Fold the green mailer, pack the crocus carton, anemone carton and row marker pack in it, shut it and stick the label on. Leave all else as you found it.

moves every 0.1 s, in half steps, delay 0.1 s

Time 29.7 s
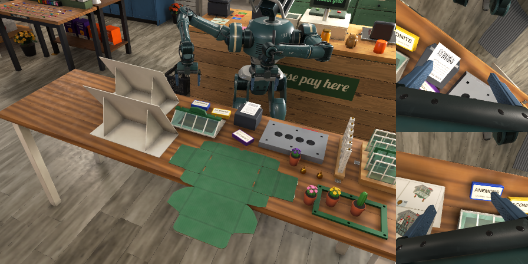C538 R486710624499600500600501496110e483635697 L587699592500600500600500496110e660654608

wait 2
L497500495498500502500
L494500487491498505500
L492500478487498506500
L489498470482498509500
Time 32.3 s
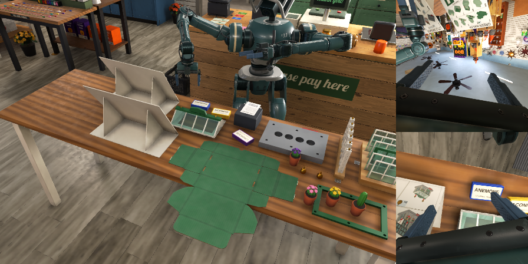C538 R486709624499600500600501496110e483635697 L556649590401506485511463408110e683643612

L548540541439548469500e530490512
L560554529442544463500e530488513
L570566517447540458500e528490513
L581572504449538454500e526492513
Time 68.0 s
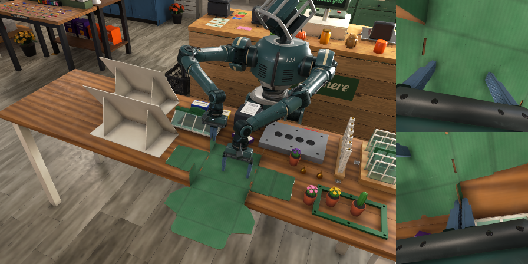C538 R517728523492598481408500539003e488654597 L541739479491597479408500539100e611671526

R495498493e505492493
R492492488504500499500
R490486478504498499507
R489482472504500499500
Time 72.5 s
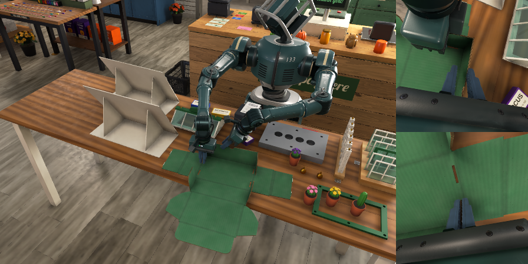C538 R504735494498600500405498532004e514669567 L527719503446582518533500595020e630670514

R504510499501502496507 L474576510
R502510498503502494507 L483576503499498494500
R493508495500500498507 L493508493500500498507
hold
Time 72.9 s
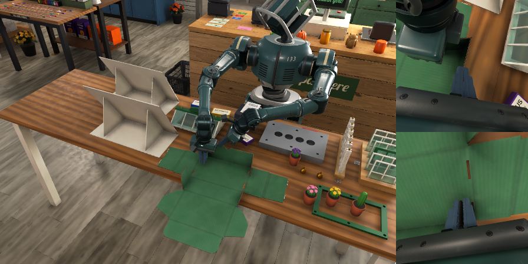C538 R504735494497600500405497531007e514669567 L525719505445581519533500594000e626671516

hold
R504502499500500500507
L500510502
R502506498
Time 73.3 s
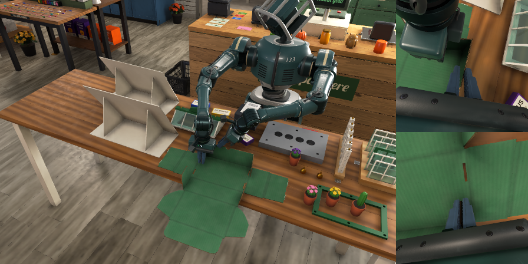C538 R503735494497600499405497530005e513669568 L524719504445581519533500594010e626671516

L504510501500502498522
L509508504499506494500
L513512506499506492500
R504506501500502498507 L508512501
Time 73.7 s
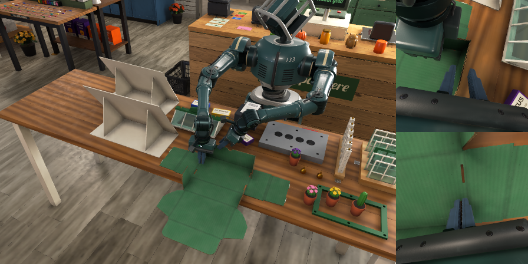C538 R503735494497600499405497531004e514668568 L525720505448583520536500593030e626671516

L504526499
R502506500 L500534498
L498532498
L498530500
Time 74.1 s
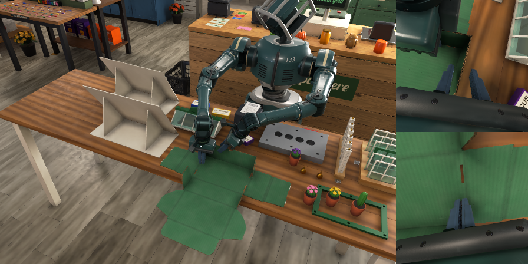C538 R503735494497600500405498531003e514669567 L526725505448583520536500593032e626673516

L498524498500500500484
L497514493
L495504491500500500471
L497500493
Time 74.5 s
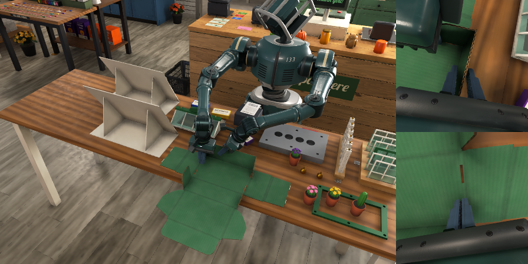C538 R503735494497600500405498531003e514669567 L525729504448583520536500593015e625676517

L499500496
hold
hold
hold
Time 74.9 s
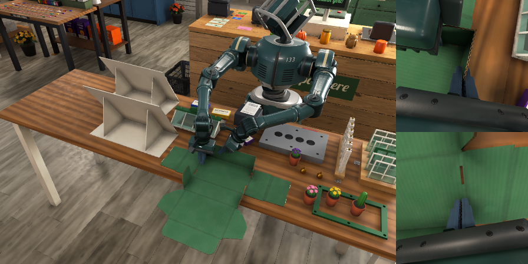C538 R503736494498600500405498531003e514669567 L525729504448583521538501592004e624676518

R498502500498500500517
R492498499
R482484489491504503500
R474468477487508504527 L500502500
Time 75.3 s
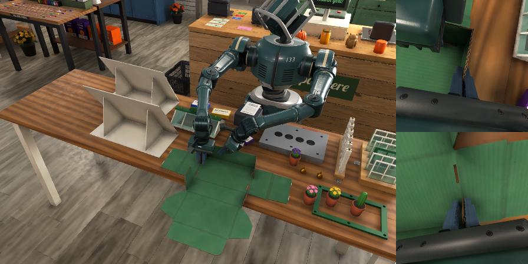C538 R501735493497600498405498532020e514668568 L525729503448583520537500593003e624676518

R471454481485510503500
R472444487485512503500
R470438495485512503500
R476440498485504503540 L501500504
